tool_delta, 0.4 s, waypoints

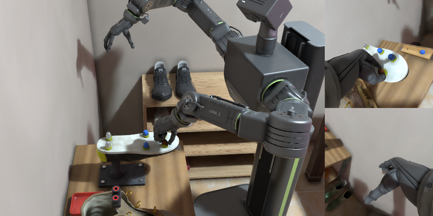R -164 654 1292, 0 100 0, -96 0 -28, 81, tips 13 -10 103, 18 89 104, 3 90 105, -11 90 102, -24 88 86. L 9 784 891, 0 100 0, 95 0 -32, 9, tips 13 -24 104, 13 -54 105, 6 -37 62, -8 -34 55, -18 -33 50. Base. Camera 963, 0 59 81, 100 0 0

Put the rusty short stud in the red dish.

R500500500 L500500501500500478491t501492498i501508498m499500499r499500499l500500500 B500500500
